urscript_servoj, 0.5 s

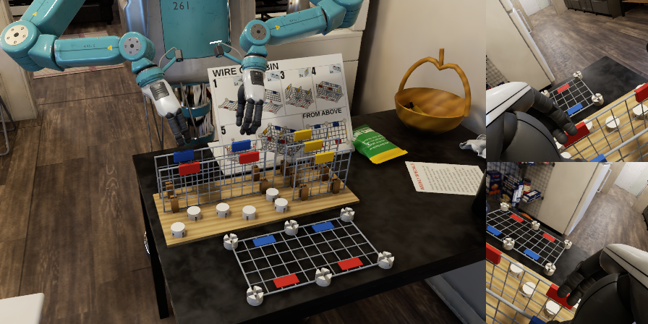R joints 42 46 -63 122 24 -68 76, 443 -130 189, 0 28 -96, 100 -1 0, 30, tips 15 24 124, 21 69 125, 4 70 125. L joints 71 29 -96 113 25 -69 102, 446 21 189, 0 -28 -96, -100 1 0, 30, tips 15 -24 124, 21 -69 125, 4 -69 125. Torso joints 374. Camera 1319 -299 681, -79 29 -54, 34 94 0
servoj([0.7389, 0.8030, -1.0953, 2.1217, 0.4255, -1.1881, 1.3201]) # right
rq_move(175) # right
set_thumb([0.015, 0.024, 0.124]) # right
set_index([0.021, 0.069, 0.125]) # right
set_middle([0.004, 0.070, 0.125]) # right
servoj([1.2414, 0.5117, -1.6780, 1.9779, 0.4415, -1.2039, 1.7773]) # left
rq_move(176) # left
set_thumb([0.015, -0.024, 0.124]) # left
set_index([0.021, -0.069, 0.125]) # left
set_middle([0.004, -0.069, 0.125]) # left
set_torso([0.374])

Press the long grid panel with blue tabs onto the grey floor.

servoj([0.8255, 0.8268, -1.0448, 2.2408, 0.5125, -1.3151, 1.3293]) # right
servoj([1.3341, 0.5317, -1.6191, 2.0915, 0.5334, -1.3099, 1.7678]) # left
rq_move(175) # left
set_middle([0.004, -0.070, 0.126]) # left
set_torso([0.331])
